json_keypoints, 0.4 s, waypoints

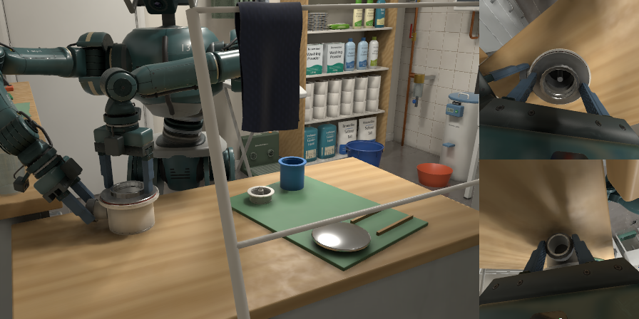R 516 -126 35, -2 59 -81, -100 -3 0, 50. L 511 -44 92, 0 -1 -100, 33 94 -1, 84. Base. Camera 1381 179 444, -94 1 -33, 2 100 -2
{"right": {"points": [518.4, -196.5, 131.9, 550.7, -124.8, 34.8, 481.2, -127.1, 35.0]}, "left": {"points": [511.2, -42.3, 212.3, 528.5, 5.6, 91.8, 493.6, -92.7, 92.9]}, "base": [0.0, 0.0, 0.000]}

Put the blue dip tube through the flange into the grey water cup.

{"right": {"points": [518.6, -196.0, 132.0, 545.8, -124.5, 34.9, 486.1, -126.7, 34.9]}, "left": {"points": [511.1, -39.5, 225.3, 530.3, 10.7, 104.7, 491.7, -92.3, 105.9]}, "base": [-0.1, 0.0, 0.000]}
